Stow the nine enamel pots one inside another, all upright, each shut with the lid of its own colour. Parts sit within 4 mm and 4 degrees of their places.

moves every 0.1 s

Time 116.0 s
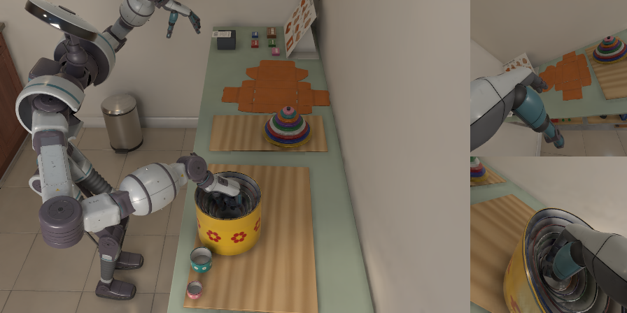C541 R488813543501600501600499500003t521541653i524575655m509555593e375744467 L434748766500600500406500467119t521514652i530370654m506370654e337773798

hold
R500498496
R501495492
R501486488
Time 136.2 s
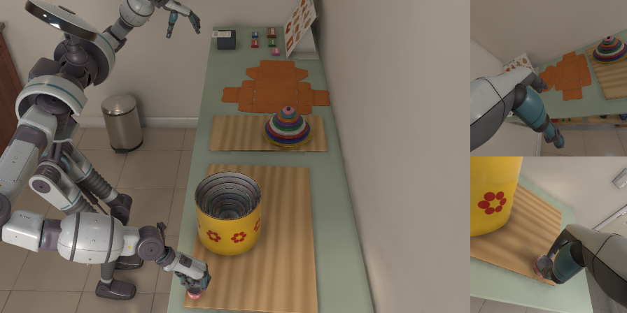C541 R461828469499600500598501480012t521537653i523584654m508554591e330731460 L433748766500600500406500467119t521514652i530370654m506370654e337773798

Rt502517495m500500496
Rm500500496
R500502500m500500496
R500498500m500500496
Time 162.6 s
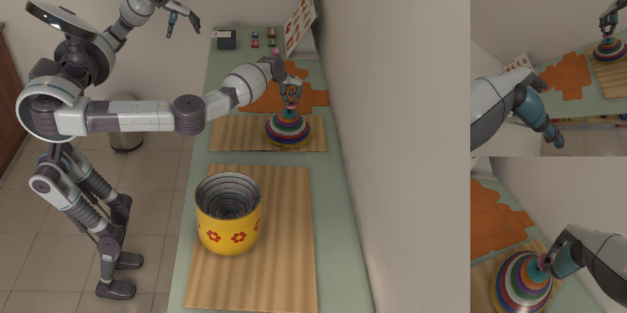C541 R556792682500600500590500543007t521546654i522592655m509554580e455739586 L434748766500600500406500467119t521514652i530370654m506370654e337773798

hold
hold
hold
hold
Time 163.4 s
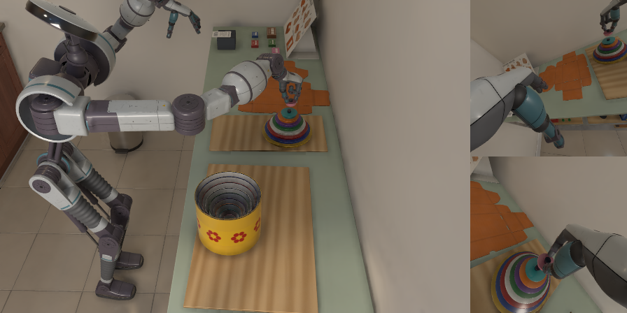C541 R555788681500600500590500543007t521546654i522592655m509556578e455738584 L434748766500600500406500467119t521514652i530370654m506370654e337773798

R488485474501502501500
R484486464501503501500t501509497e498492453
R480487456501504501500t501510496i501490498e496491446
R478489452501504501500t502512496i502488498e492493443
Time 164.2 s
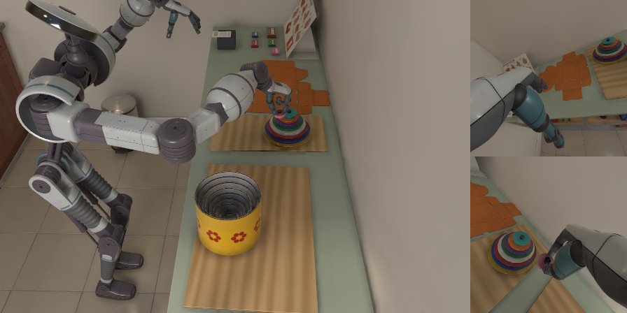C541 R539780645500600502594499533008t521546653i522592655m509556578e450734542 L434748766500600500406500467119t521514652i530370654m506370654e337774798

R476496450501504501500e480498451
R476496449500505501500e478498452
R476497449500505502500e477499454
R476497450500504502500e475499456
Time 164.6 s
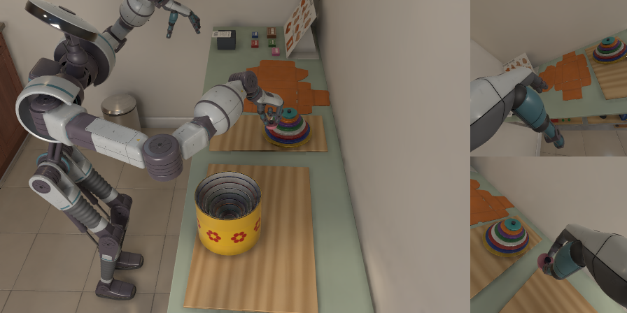C541 R529778624500600503596499527007t521546653i522592655m509556578e441733522 L434748766500600500406500467119t521514652i530370654m506370654e337774798

R477495450501504501500e472498456
R477496449500504501500e470498458
R476497449500505501500e469499460
R476495450500504501500e467499461
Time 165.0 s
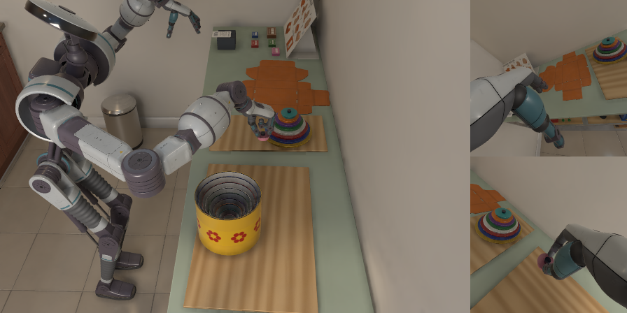C541 R519776604501600504598499520007t521546653i522592655m509556578e429733504 L434748766500600500406500467119t521514652i530370654m506370654e337773798

R476496450501504501500e465499462
R477496450501504501500e463499463
R477496449500505501500e462498466
R476496450500505502500e461499468
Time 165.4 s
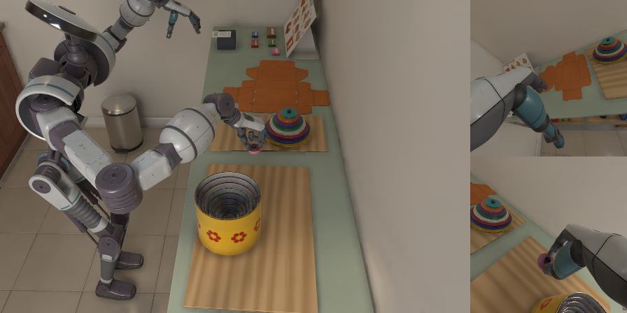C541 R510775583500600504599499514007t521546653i522592655m509556578e413733488 L434748766500600500406500467119t521514652i530370654m506370654e337773798

R476495450501504501500e458498469
R476498450501504501500e457499471
R477497450500504501500e457498473
R477497451500504501500t501515495i502485497e457499476
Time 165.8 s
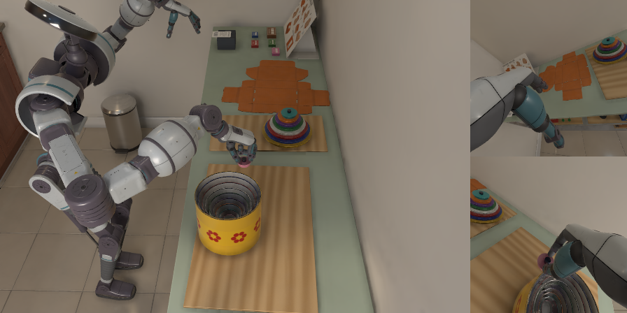C541 R500773563500600506600499509007t521546653i522592655m509556578e396732476 L434748766500600500406500467119t521514652i530370654m506370654e337773798

R478499453500504501500t501514496i502486498e457500478
R480500457500504500500t501512496i501488498e460499482
R481503462500504501500t501508498i501492499
R484504467500503501500
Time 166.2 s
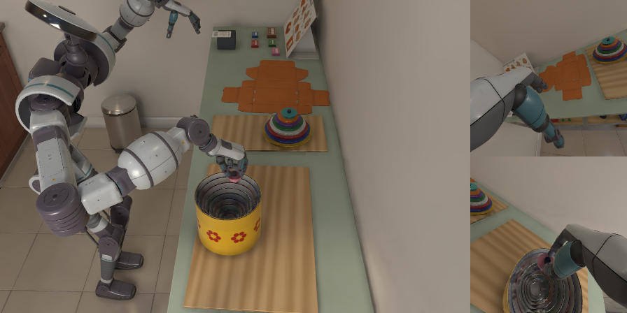C541 R493774547500600506600499504007t521546653i522592655m509556578e379732468 L434748766500600500406500467119t521514652i530370654m506370654e337773798

R487505472501502500500
R490508477500502500500
R492509481
R494513488500501501500
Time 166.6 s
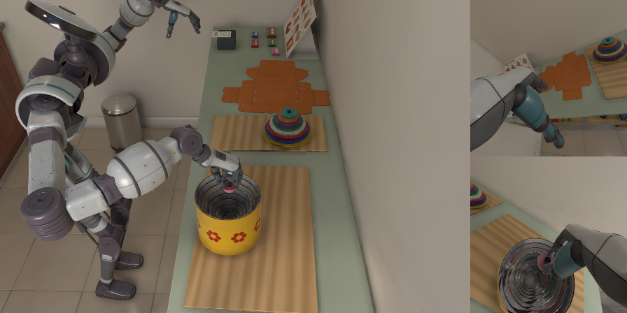C541 R488777536500600506600500501007t521546654i522592655m509556578e369733464 L434748766500600500406500467119t521514652i530370654m506370654e337773798

R496519492
R499529497
R500539499
R500547500e499508500
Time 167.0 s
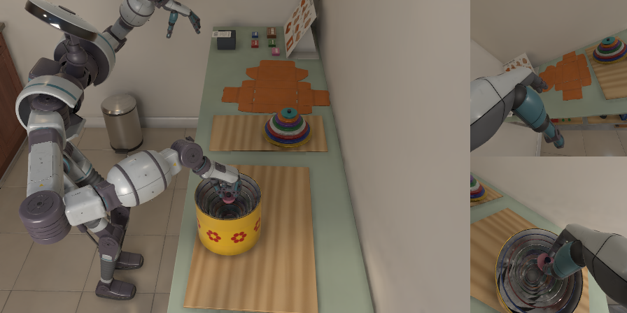C541 R487788535500600506600500500007t521546654i522592655m509556578e367736464 L434748766500600500406500467119t521514652i530370654m506370654e337773798

R500551500e498508499
R500548500t501509497i501491498
R499543501t501511496i501489498
R499530501t502513496i502487498
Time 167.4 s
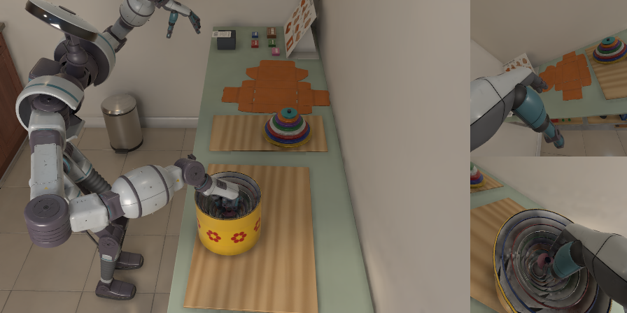C541 R487809535499600507600501500008t521546653i522592655m509556578e368740464 L434748766500600500406500467119t521514652i530370654m506370654e337773798

R499521500t501511496i501489498
R500510500t501508498i501492499
R500504500
hold
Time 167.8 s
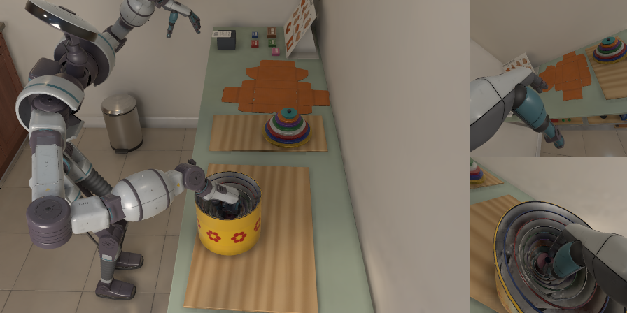C541 R487813535500600506600500500007t521546654i522592655m509556578e368741464 L434748766500600500406500467119t521514652i530370654m506370654e337773798

hold
hold
R500503500500500499500
R500506499
R499508499
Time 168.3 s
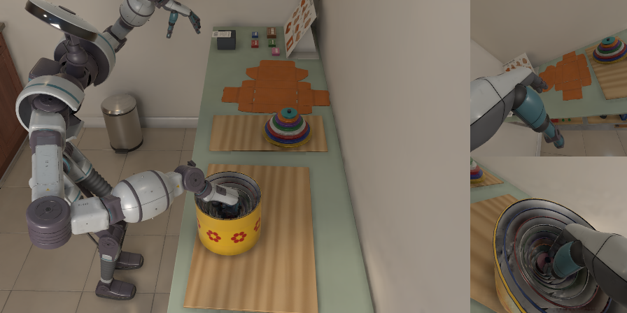C541 R487814535500600506600499500007t521546654i522592655m509556578e368742464 L434748766500600500406500467119t521514652i530370654m506370654e337773798

R500507499
R500505500
hold
hold
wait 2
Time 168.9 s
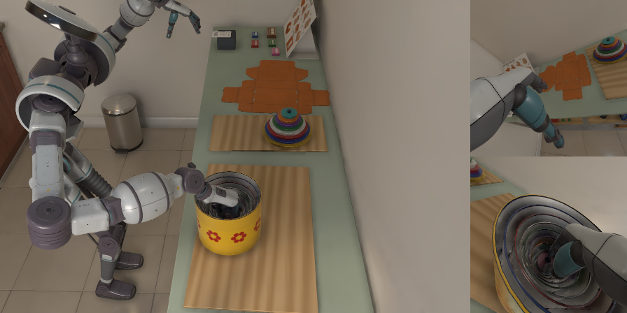C541 R487816535501600506600499500007t521546654i522592655m509556578e368742464 L434748766500600500406500467119t521514652i530370654m506370654e337773798

R502500500t501506498m500500501
R504499500t500497499i501493499m500499506
R506498500t500488500i501493500m500501509
R506498500t500486500i501495500m500499512
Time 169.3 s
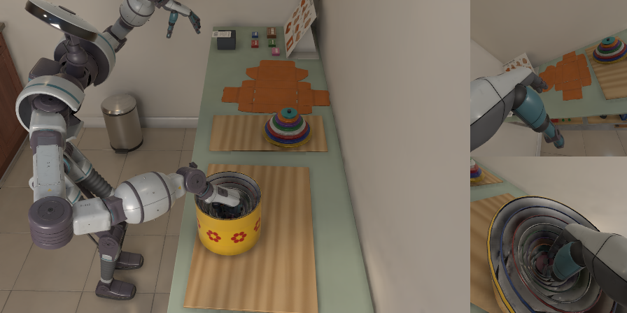C541 R489816535501600506600499500012t521539653i522586655m509556585e369742465 L434748766500600500406500467119t521514652i530370654m506370654e337773798

R504498500t500488500i500497501m500498507
R503497500t500494500i500499500m500499505
R502492500
R501486500m500501502
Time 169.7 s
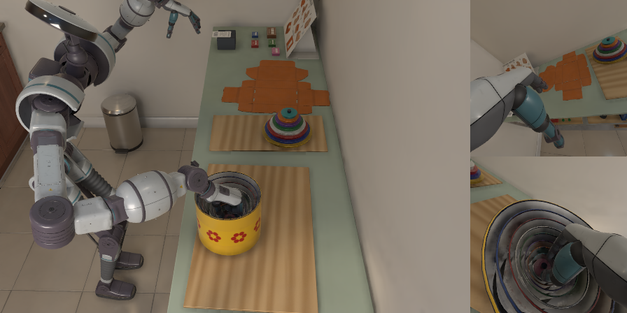C541 R490814535501600507600499500019t521530653i523585655m509554592e370742465 L434748766500600500406500467119t521514652i530370654m506370654e337773798

R500475500e497490498
R499466500
R500460500
R500460500
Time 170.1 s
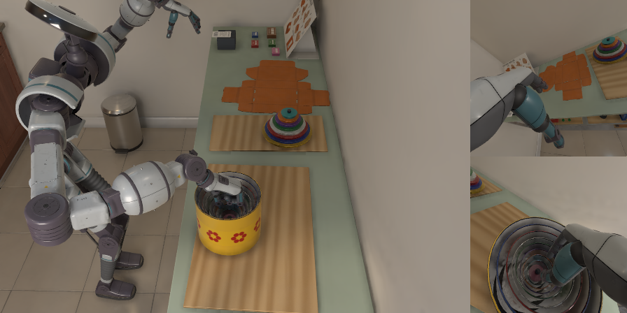C541 R490800535501600507600499500019t521530653i523585655m509555593e368739464 L434748766500600500406500467119t521514652i530370654m506370654e337773798

R500466500
R500474500
R500486500
R500494500
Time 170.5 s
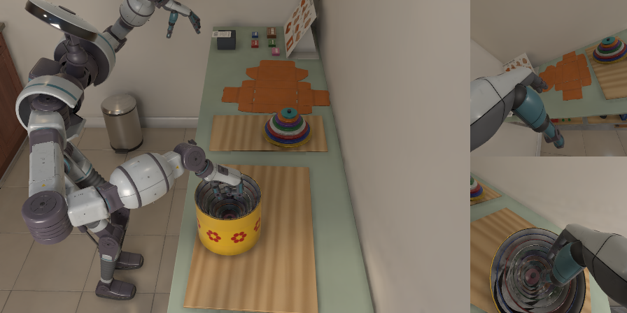C541 R489790535501600507600499500019t521530653i523585655m509555593e368736464 L434748766500600500406500467119t521514652i530370654m506370654e337773798

hold
R501500500
hold
hold
hold
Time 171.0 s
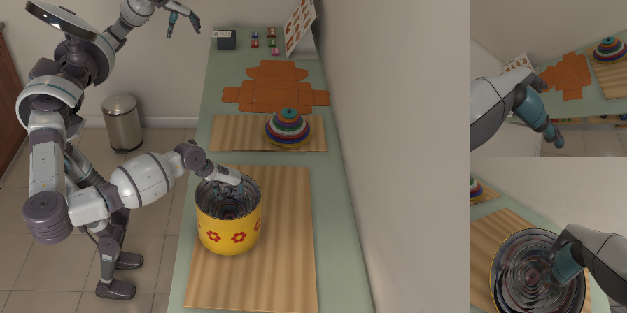C541 R490790535501600507600499500019t521530653i523585655m509555593e368736464 L434748766500600500406500467119t521514652i530370654m506370654e337773798

R500489500t500497500i499504500
R501479501t500494500i499507500
R503477507t500491500i499510500
R506483515499499500500t500490500i499510500e513494503
